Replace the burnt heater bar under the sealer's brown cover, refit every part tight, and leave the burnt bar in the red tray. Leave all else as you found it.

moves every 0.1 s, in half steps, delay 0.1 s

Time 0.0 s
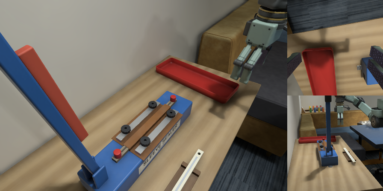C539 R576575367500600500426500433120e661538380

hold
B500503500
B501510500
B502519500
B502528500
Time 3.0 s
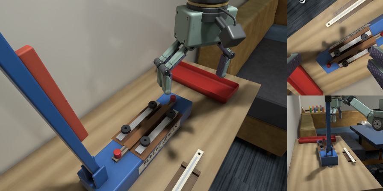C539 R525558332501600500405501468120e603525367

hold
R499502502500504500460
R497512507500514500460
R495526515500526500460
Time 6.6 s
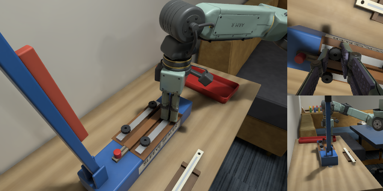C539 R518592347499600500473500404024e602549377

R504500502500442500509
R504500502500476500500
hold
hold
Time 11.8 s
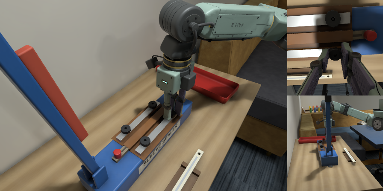C539 R518592346500600500557500582024e602548377

R500500500500388500500e501494498
R500500500500386500500e497504501
R500500500500388500500e500498500
R500500500500386500500
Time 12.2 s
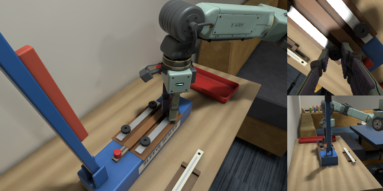C539 R518592346500600500478500598024e602548377

R500500500502386501500e501496498
R500500500500388500500e500500500
R500500500500388500500e503494499
R500500500500384500500e502500501
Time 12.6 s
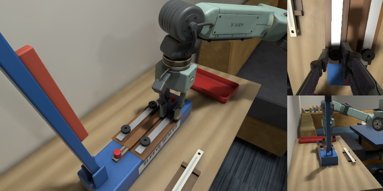C539 R518592346500600500413500549024e602548377

R500500500500386500500e499506502
R500500500500388500500e504496500
R500500500499386502500
R500500500499386502500e503496499
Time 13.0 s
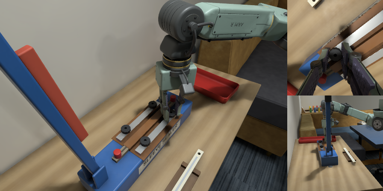C539 R518592346501600500405501469024e602548376

R500498500499384502500
R500498500499386502500e503498499
R500498500500388500500e503496499
R500498500500386500500
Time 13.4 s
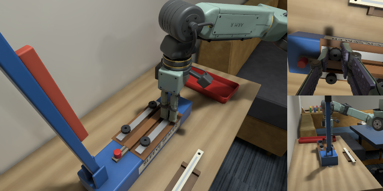C539 R518592346500600500459500409024e602548377

R500498500500392500510
R501498498500434500509
R501500498500474500500
hold
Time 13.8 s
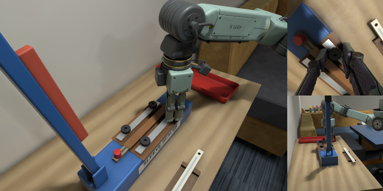C539 R518592346500600500519500402033e600552377

hold
hold
R500500500500546500500
R499500502500592500500e512464492
R500500500500610500500
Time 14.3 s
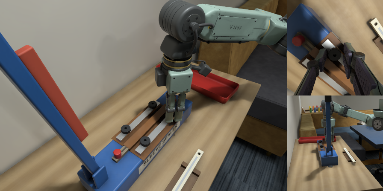C539 R518592346500600500507500400033e601551377

R500500500500612500500
R500500500499612502500
R500498500499614502500
R500498500500612500500e506476492
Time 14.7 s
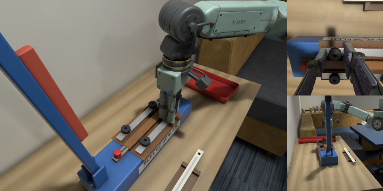C539 R518592346500600501432500427033e603542375

R500500500498614499500e503488495
R500500500498614499500e502500501
R502500501500612500500e502500501
R500500500500612500500e503492497
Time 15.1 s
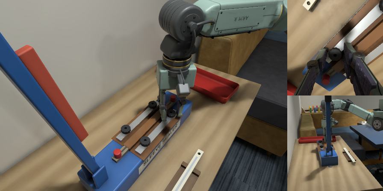C539 R518592346500600500400500501033e604539374

R500500500500612500500e501498498
R500500500500614500500e501498498
R500500500500614500500e499504502
R500500500500612500500e500498500
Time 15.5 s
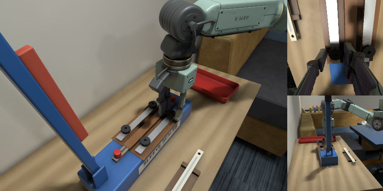C539 R518592346500600500433500574033e604538373

R500500500500610500500e499504502
R500500500500612500500e501498498
R500500500500610500500e500502500
R500500500500612500500e500498500
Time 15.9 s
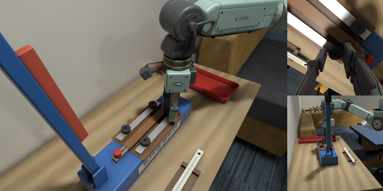C539 R518592346500600500510500600033e604538374

R498500499500614500500e499504502
R500500500500612500500e500500500
R500500500500614500500e499504502
R500500500500614500500e501496498
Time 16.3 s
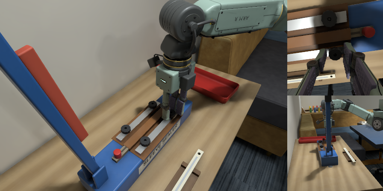C539 R518592346500600500580500561033e604539374

R500500500500610500500e498500499
R500500500500614500500e500500500
R500500500500612500500e499504502
R500500500500610500500
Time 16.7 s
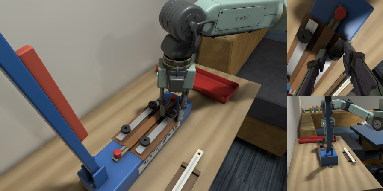C539 R518592346500600500598500481033e604538374

R500500500500606500483e505472489
R500500500500570500500
R500500500500528500500
R500500500500508500500
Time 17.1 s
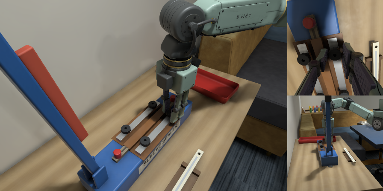C539 R518592346500600500563500422026e605535372

hold
hold
R500500500500454500500
R500500500500408500500
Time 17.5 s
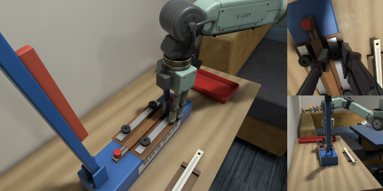C539 R518592346500600500560500420024e605534372

R500500500500388500500
R500500500500386500500e490548517
R502500501500386500500
R502500501500388500500
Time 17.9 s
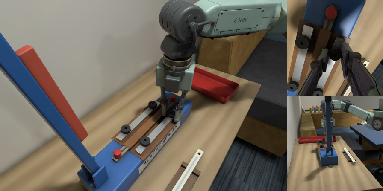C539 R518592346500600500598500482024e603542375

R500500500500388500500e493522506
R500500500500386500500e497506501
R500500500500386500500e497506501
R502500501500388500500e501496498
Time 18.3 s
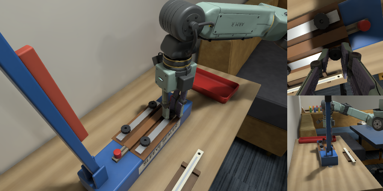C539 R518592346500600500579500561024e602548377

R502500501500388500500
R502500501500386500500e501494498
R500500500500388500500
R500500500500388500500e500498500
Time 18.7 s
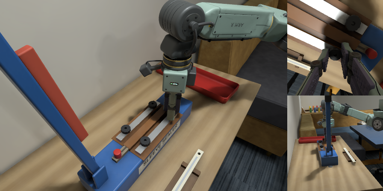C539 R518592346500600500508500600024e602548377

R500498500500386500500e501494498
R500498500500386500500e500500500
R500498500500386500500e500498500
R500498500500388500500
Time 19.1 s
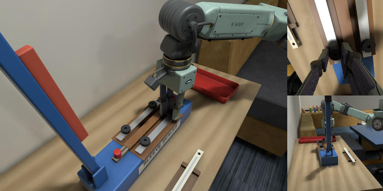C539 R518592346500600500432500573024e602548377

R500498500500386500500e503496499
R500498500500386500500e503496499
R500498500500388500500e505490498
R500498500500386500500e502500501
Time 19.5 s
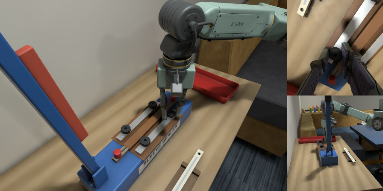C539 R518592346501600500400501500024e602548377

R500498500500388500500e504496500
R500498500500386500500e504496500
R500498500500388500500
R500498500500388500500e499506502
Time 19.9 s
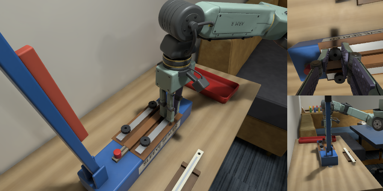C539 R518592346500600500434501425024e602547376

R500498500500388500500e502502501
R500498500500396500510
R500498500500434500509
R500500500500476500500
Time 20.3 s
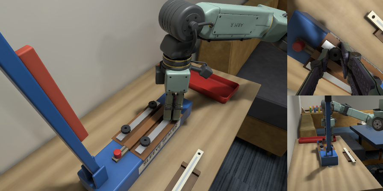C539 R518592346500600500509500400025e601550377

hold
hold
hold
R501500498500546500500
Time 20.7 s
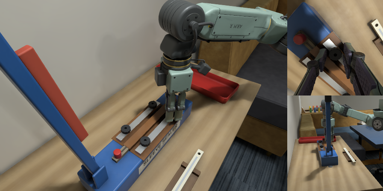C539 R518592347500600500519500402033e601551377

R500500500500590500500
R502498501500612500500e514458489
R500498500500612500500
R500500500500610500500
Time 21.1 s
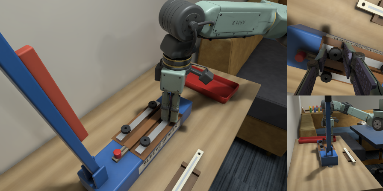C539 R518592346500600501458501409033e602545376

R500500500499612502500
R502500501499610502500e507484494
R500500500500610500500e503490497
R498500499498610499500e499504502
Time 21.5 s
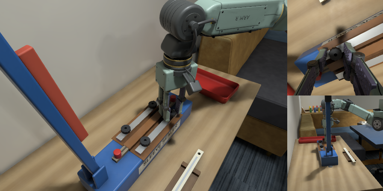C539 R518592346500600500405500469033e604539374

R500500500500610500500e501496498
R500500500500612500500e501506503
R500500500500612500500e502500501
R500500500500612500500e499506502
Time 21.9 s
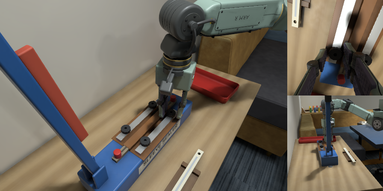C539 R518592346500600500412500548033e604538374

R502500501500612500500e503496499
R500500500500612500500e499506502
R500500500500612500500e503496499
R498500499500610500500e499504502
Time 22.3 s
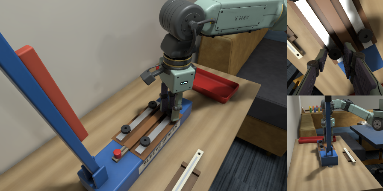C539 R518592346500600500476500597033e604539374

R500498500500612500500e501496498
R500500500500612500500e500500500
R500500500500612500500e503496499
R500500500500610500500e499504502
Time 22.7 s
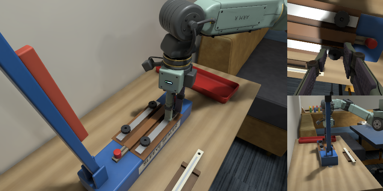C539 R518592347500600500554500584033e604538373

R500500500500612500500e500500500
R500500500500610500500e500500500
R500500500500610500500e501496498
R500500500500610500500e500502500
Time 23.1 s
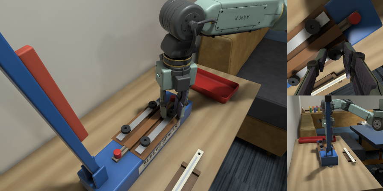C539 R518592346500600500598500517033e604538374

R500500500500612500500e500500500
R500500500500612500500
R500500500500606500483
R500500500500570500500
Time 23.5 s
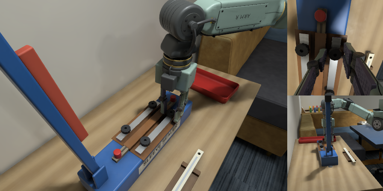C539 R518592347500600500580500439033e605537373

R500500500500528500500e501494498
R500500500500508500500
hold
hold
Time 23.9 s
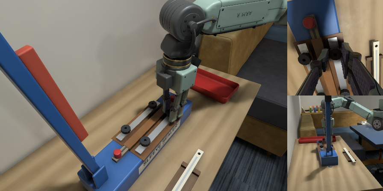C539 R518592346500600500564500423025e605533371

R502500501500454500500
R502500501500408500500
R502500501500388500500
R502500501500388500500e488548516
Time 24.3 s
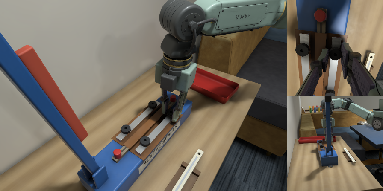C539 R518592346500600500590500457024e605536373

R502500501500388500500
R502500501500386500500
R502500501500388500500
R502500501500388500500e495510502
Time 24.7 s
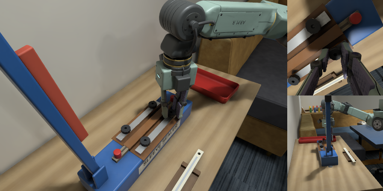C539 R518592346500600500593500537024e602546376

R502500501500388500500
R502500501500386500500e501494498
R500500500500390500500
R500500500500390500500e501494498
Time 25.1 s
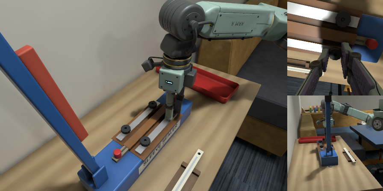C539 R518592346500600500536500593024e602548376

R500500500500388500500e503494499
R500500500500388500500e502502501
R500500500500390500500e504496500
R500500500500390500500
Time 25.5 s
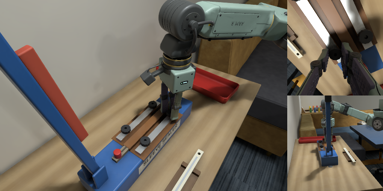C539 R518592346501600500456500590024e602548376

R500500500500388500500e502500501
R500500500500390500500e502500501
R500500500500388500500e503496499
R500500500500386500500e504498500
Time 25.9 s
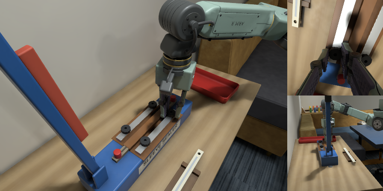C539 R518592346500600500404500529024e602547376

R500500500500388500500e502502501
R500500500500390500500e502500501
R500500500500388500500
R500500500500386500500e503496499
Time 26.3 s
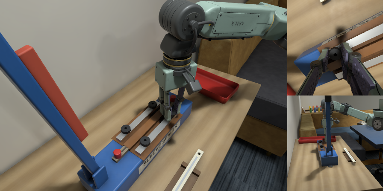C539 R518591347500600500414501449024e602547376

R500500500500388500500e503498499
R500500500500388500500
R500500500498388499500
R500498500500398500500
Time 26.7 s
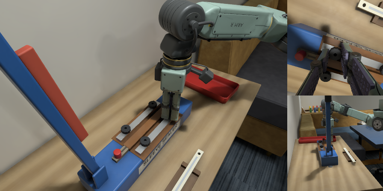C539 R518591347500600500479500402024e601549377

R501494498500434500500e497504501
R501490498500476500500
Re502484496
R500496500
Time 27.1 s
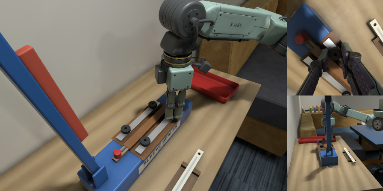C539 R518590346500600500519500402024e600552377

hold
hold
R499486502500516500500
R494472508500530500500
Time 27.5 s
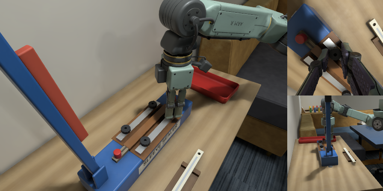C539 R518590346500600500517500401024e600551377

R475472526500536500500
R452480546500538500500
R435492565500540500500
R426500574502538501500
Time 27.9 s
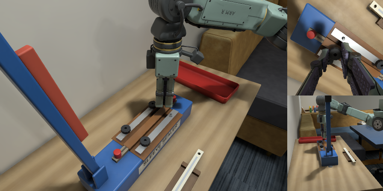C539 R511584353501600499490500401024e597546376

R424512575502538501500
R428526570502538501500
R450558552502536501500
R471584529503536503500
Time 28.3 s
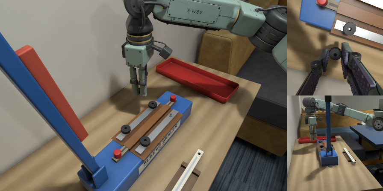C539 R496588368501600499462500407024e584546374

R488594512503538503500
R497586503502538501500
R500564500500538500500
R500540500499534502500
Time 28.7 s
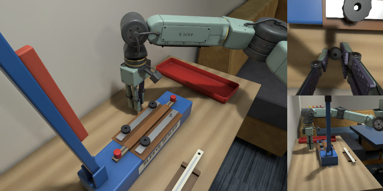C539 R493607371500600500438500421024e583554375

R500518500500522500500
R500504500500508500500
hold
hold
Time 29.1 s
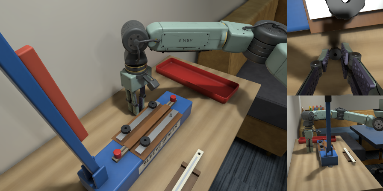C539 R493610371500600500428500430024e583556376

R500502500500500500513
hold
hold
hold
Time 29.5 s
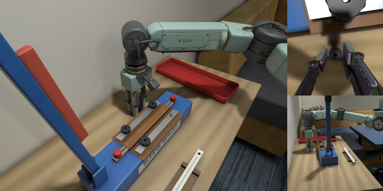C539 R493610371500600500428500430035e584556376

hold
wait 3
R500494500500514500500
R500486500500530500500
R500472500500536500500
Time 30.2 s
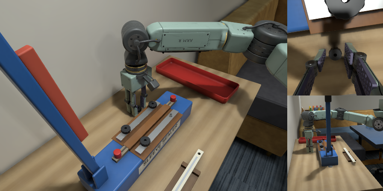C539 R494610371500600500426500433037e584556376

R500458500500536500500
R500446500500536500500
R501436498500536500500
R502432496500536500500
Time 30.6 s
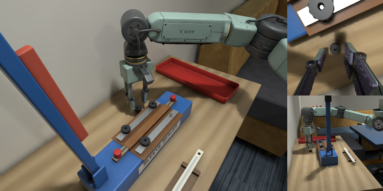C539 R494602371500600500411500455037e583551374

R503436495500536500500
R513446486498536499500
R522458475498536499497
R531474461500536500500
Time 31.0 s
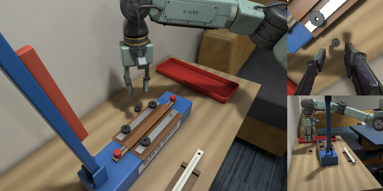C539 R495588369500600500402500481037e584543372

R539488454500536500497
R538496456500536500500e534476498
R534500460498536499500e530476496
R522510471498536499500
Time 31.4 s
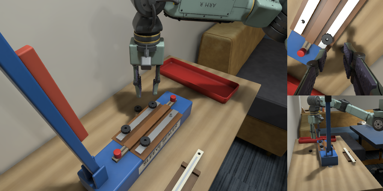C539 R502584361499600501400499508034e591538372

R512522484498536499500
R505530494498536499500
R501530498498536499500e501518507
R502524501500536500500e497530512
